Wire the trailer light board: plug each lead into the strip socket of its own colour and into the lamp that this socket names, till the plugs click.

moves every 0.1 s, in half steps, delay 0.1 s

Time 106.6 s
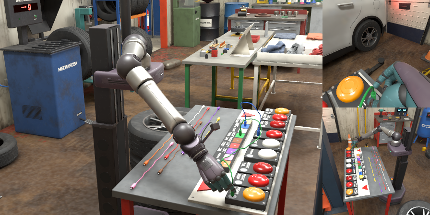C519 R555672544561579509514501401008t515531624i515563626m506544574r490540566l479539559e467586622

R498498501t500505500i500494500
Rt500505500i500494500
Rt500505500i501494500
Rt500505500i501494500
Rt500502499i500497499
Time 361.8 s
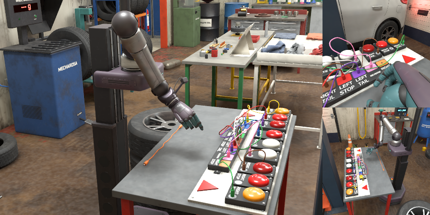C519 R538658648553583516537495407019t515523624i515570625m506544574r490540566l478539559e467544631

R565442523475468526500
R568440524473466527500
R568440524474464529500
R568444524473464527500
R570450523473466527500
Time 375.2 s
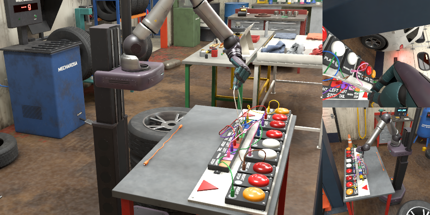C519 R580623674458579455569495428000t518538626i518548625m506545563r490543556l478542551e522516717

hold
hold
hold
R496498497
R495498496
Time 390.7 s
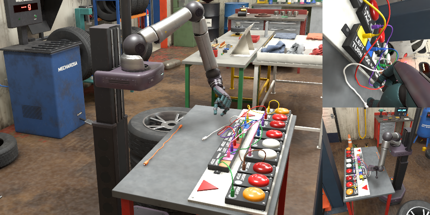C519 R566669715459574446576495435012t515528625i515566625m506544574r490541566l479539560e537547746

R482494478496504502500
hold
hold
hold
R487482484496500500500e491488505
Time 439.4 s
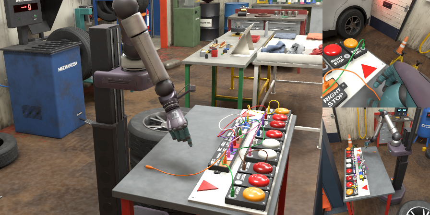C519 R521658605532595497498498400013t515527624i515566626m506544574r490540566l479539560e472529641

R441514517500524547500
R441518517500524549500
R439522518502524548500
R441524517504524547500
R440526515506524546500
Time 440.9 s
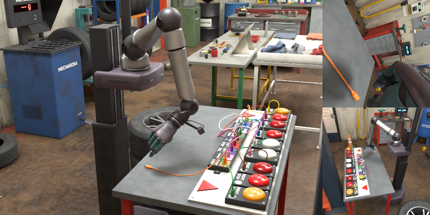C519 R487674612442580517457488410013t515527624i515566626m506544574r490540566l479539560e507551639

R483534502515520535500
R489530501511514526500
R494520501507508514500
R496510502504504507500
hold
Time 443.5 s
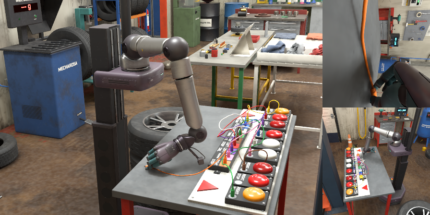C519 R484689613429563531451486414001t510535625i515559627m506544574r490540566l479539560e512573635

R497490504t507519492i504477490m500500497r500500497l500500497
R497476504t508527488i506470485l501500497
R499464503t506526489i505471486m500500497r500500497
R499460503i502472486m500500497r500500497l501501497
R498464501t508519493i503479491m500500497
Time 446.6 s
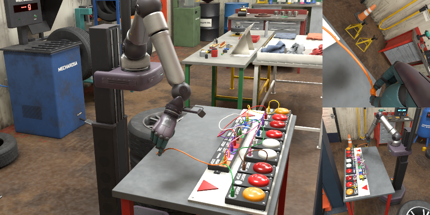C519 R498658585477596513472506404001t511535624i516556626m507545563r490543556l478542551e484531641

R569452438494482454500t502515496i502486495
R576458443494480454500t503516495i503484494
R583462447493480452500
R589468455493482452500t504518494i503482493
R594474461496482453500t505521493i503480492
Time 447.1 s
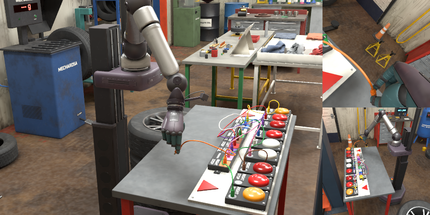C519 R515650573507599508487509401000t510535625i516556626m507545563r490543556l478542551e475529641

R600478467496482453500t506523491i504477490
R604484471494482454500t507526490i505475489
R605488478495482455500t507528488i505473487
R606492484494484458500
R591500489497486463500t508527489e548524489
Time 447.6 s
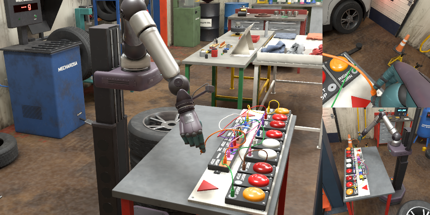C519 R537647567536593508502508400000t508537624i516556626m507545562r490543556l478542551e472535636

R574506496496488471500e517534480
R558508495497492477500t510523491i504476489e473550469
R551508494498492479500t509515495i502483493e438570458
R552520492497492477500t510513497i502486495e416604446
R554544495496492475500t509514496e413638443
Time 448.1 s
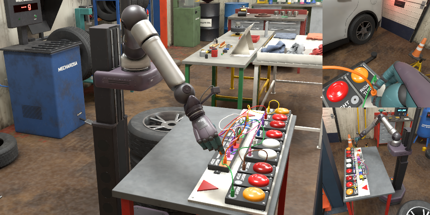C519 R551649566551585510511505401000t509535624i516556626m507545562r490543556l478542551e470546630

R549572500496494479500t507517495e422662448
R537590501496496484500t505520493i503483493
R522592504496498488500t505522492i503480492
R512586505t505524491i503478490
R505566506t506526490i502475489
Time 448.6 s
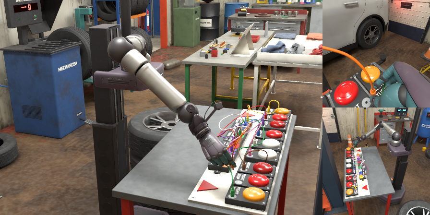C519 R559666566560580511515503401000t510536624i518556626m507545562r490543556l478542551e458575622

R502548504t506517495i501482493
R502528504t506514496i502486495
hold
Ri501485495
Rt506515496
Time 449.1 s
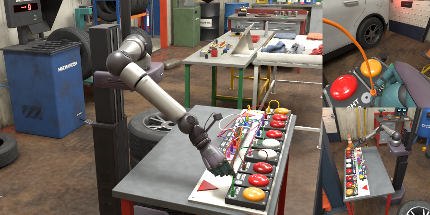C519 R560672566560579510514502401001t510535625i516556626m507545562r490543556l478542551e457583622

hold
hold
hold
hold
hold
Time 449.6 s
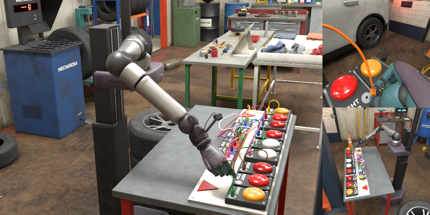C519 R560672566560579510514502401001t511535625i516556627m507545562r490543556l478542551e457583622

hold
R505498504
R513500507
R522504507
R526506507
R522508504501500502500
R516508505
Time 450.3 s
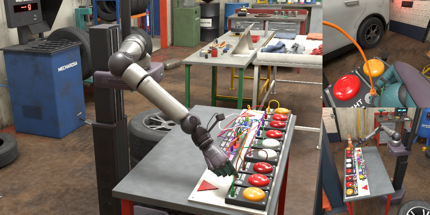C519 R563673567560579510515502401001t511535625i516556627m507545562r490543556l478542551e461584622

R509508504
hold
R501502502
R499500503
hold
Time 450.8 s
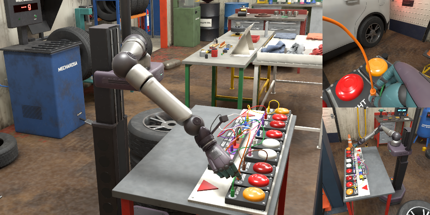C519 R565675567559580511515503401001t511535625i516556627m507545562r490543556l478542551e463584622

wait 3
R500500500
R500506500
R499514503
R498518505495500498500
R496516506490500498500t504518495i503483494
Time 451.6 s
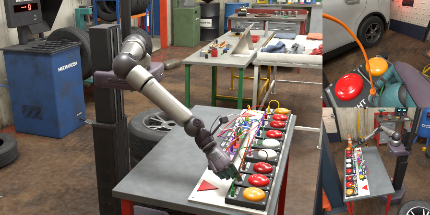C519 R565676567560580510515502401001t512534625i516556627m507545562r490543556l478542551e462586622

R497512504490500498500t504520493i503480492
Rt504523492i504478491
R499508503t504525490i505475489
Rt504528489i505473488
Rt505530488i506471486
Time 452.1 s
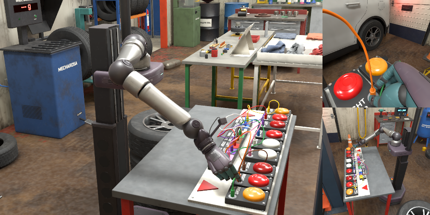C519 R564677567560579507515498401001t513535625i516556627m507545562r490543556l478542551e459592623

hold
R499506503t504527489i504474488m500500501r499500501l500500501
R499502503503500501500t503514495i502488495m500500504r499500503l501498502
R499500503t502499498i500504498m500499508r500498508l501498504
R499496503504500498500t501493499i498510499m500500508r500499506l501498507
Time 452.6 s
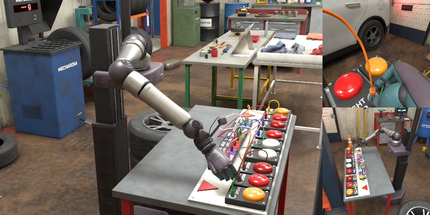C519 R564677567560579508515499401002t514535624i516557626m507544567r490542559l479540553e459591622

R497486504t501492500i498510499m500501505r500499503
R496468502t501493501m500500502r500500502e495474498
R497464504t500498500i499502500m499500502r500500502l500500502e495472498
Rr500500502e497478499
R499486503t500501500i500499500m500500501
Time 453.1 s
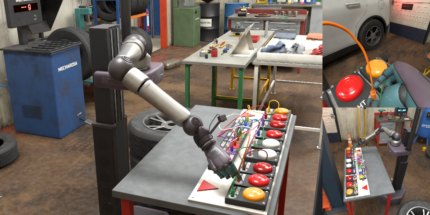C519 R564673567561579509515500401013t515527624i515566625m506545573r490541565l479539559e459588622

Rm500499501r500499501
Rm500499502
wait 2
Rt500505500i500496500
hold
Rt500505500i500496500
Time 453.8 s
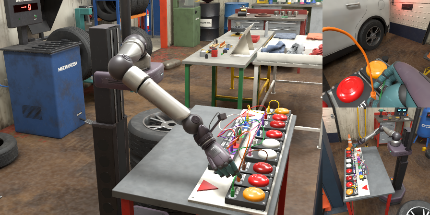C519 R564672567561579509515500401009t515530624i515564625m506543574r490540566l479539560e459587622

Rt500505500i501495500
Rt500504500
Rt500505500i501495500
Rt500505500i500495500
Rt500503500i500495500
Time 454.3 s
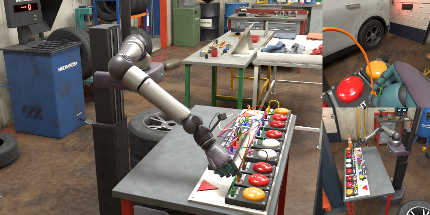C519 R564672567561579509515500401000t515537625i516558626m506543575r490540566l479539560e459587622

Rt500505498i500495498m500500499
Rt501512496i502488496m500500497r500500498l500500498
Rt501514496i502487496r500500497l501500497
Rt501514496i502487496m500500497r500500497
Rt501515495i502486495m500500497r500500497l501501497
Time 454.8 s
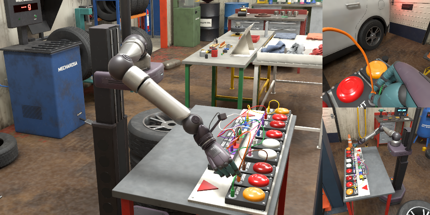C519 R564672567561579509515500401000t515538625i516556626m506544572r490540563l479539557e459587622

Rt501516494i503484494m500500497r500500497
Rt501517494m500500497l500500498
Rm500500497r500501497l500500498
Rt501514495i502486495m500500497l500500498
R499500503t501513496i502487496m500500497r500501497l500501498
R497502504t501514495i502486495m500500497l500501498
R497506504497500499500t501516495i502484494r500501498
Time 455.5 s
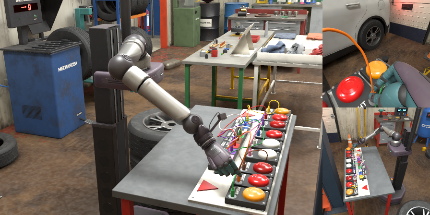C519 R564672567561579509515500401000t516539625i517556626m506544565r490541557l478540552e459587622

R498510505t501517494i502483493m500501498l500501499
R498514505496500500500r500501499l500501499
R498518505496500500500r499501499
R498520505494500501500r499501499
R499524507494500501500
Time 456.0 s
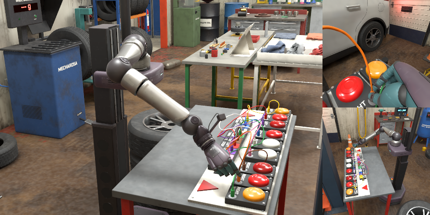C519 R564673567562578506515497401000t517538625i517555626m506545563r490542556l478542551e457591623

R499526507494500501500
R500522504
R500522504
R500522504498500501500
Rt498515495i501486495
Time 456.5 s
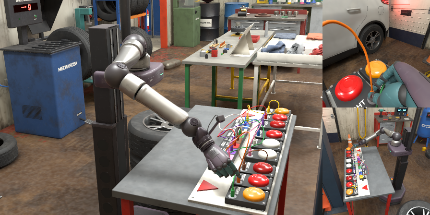C519 R564674567562578504514493401000t518539625i517556626m506545563r490543556l478542551e455595623

Rt498510497i500491497m500500501r500500501l501500501
Rm500499503r500499503l501499502
hold
R502512504504500503500t498508497i501492497m500500502l501499502e504502500
R501498502506500504500t497501499i500499499m500500505r500500502l501499504
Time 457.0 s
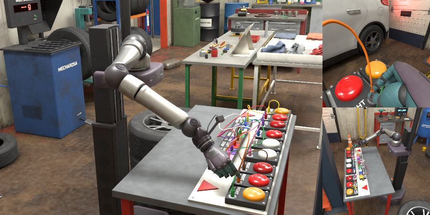C519 R564674567563578504514493401000t518539625i517556626m506544566r490541558l478541553e454596624

R501492502509500504500t497492499i499507499r500499507l500499503
R501492502511500503500t497490499i498509499m500500503
R500492500510500502500t497489500i498509500m500500502r500499505l500500502
Rt499494500m500500502
R489486501t500498500i500502500m500500502l500500502
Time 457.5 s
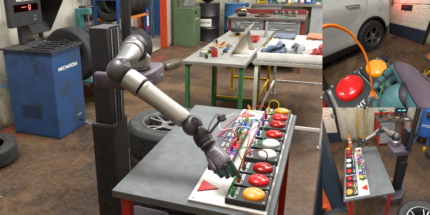C519 R564673567561579509514500401013t515527624i515566625m506544571r490540566l478540557e458589622

R472474498m500500502
R451454496m500500502
R429436493l501500501
R412424491
R397424492
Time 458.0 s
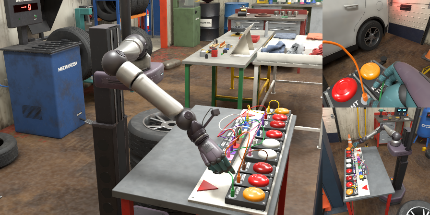C519 R555665566561579509514500401013t515527624i515566625m506544574r490540566l479540559e450579623

R384434492l500499501
R376444494
R371452494
R369456495
R368458496
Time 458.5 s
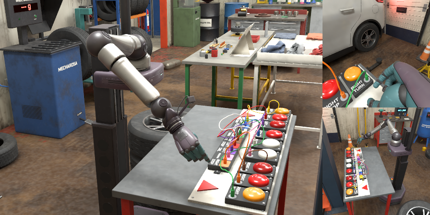C519 R530653564561579508514500401013t515527624i515566625m506544574r490540566l478539560e436562630

R368460496
R369460495
R373460493e470432542
R385464494e479440538
R402468496e485450532
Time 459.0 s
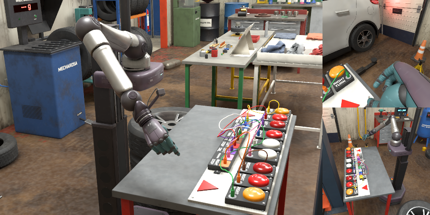C519 R505645562561579509514500401013t515527624i515566625m506544574r490540566l478539560e427549639

R428478499e489468523
R460486500e494482514
Re498492505
R496496502
hold
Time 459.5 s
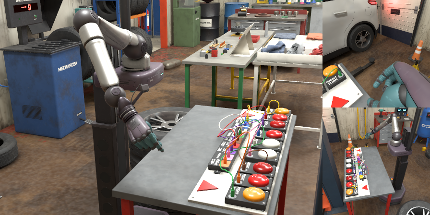C519 R495643562561579509514500401013t515527624i515566625m506544574r490540566l478539560e425545642

hold
hold
hold
R501500502
R503500501
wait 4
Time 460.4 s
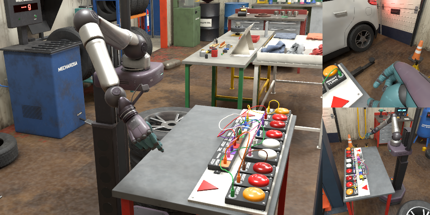C519 R496643562561579509514500401013t515527624i515566625m506544574r490540566l478539560e425545642

hold
hold
hold
hold
hold
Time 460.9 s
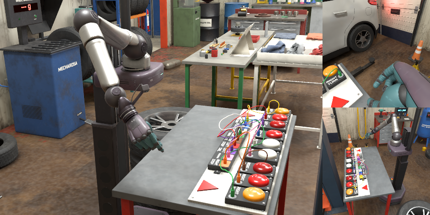C519 R496643562561579509514500401013t515527624i515566625m506544574r490540566l478539560e425545642

done
